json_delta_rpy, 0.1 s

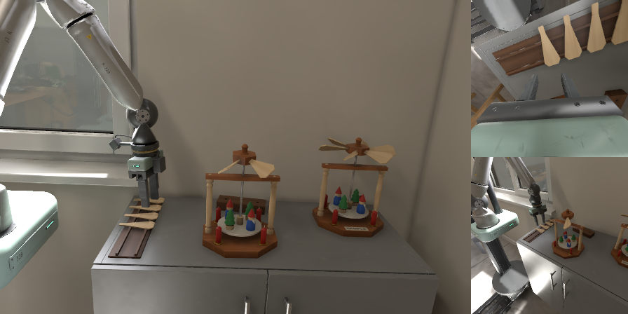R 355 222 96, 7 -2 -100, 26 96 0, 45. Camera 521 -693 492, 5 96 -29, 100 -4 5

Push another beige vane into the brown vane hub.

{"arm": {"position": {"x": -9.8, "y": 3.4, "z": -13.6}, "rotation": {"roll": -0.1, "pitch": 1.4, "yaw": 4.5}}}
